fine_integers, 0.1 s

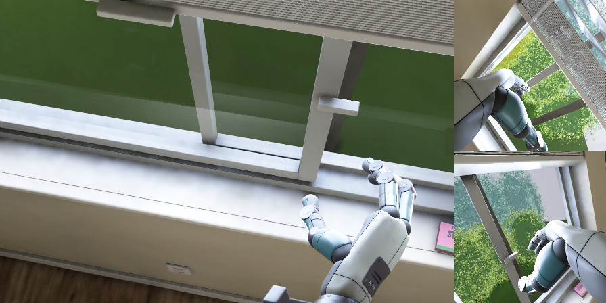R 487 -554 1514, 76 35 -54, 56 -78 28, 71, tips 22 13 153, 30 104 155, 6 104 155. L 432 160 1671, 60 -77 -23, -74 -64 21, 119, tips 21 14 152, 30 -130 154, 6 -130 154. Camera 192 -488 2358, 35 11 -93, 20 -98 -4
48726,-55442,151414,-25155,-10177,-14852,7063,2153,1270,15332,2975,10376,15470,592,10372,15454,43229,16048,167067,19224,-6935,13718,11900,2140,1356,15192,2992,-12965,15358,576,-13017,15447

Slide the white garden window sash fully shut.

51606,-55363,146517,-26008,-11313,-14390,7033,2156,1290,15332,2974,10287,15497,589,10414,15451,43183,16093,167085,19215,-6931,13728,11900,2140,1356,15192,2993,-12965,15358,576,-13016,15447
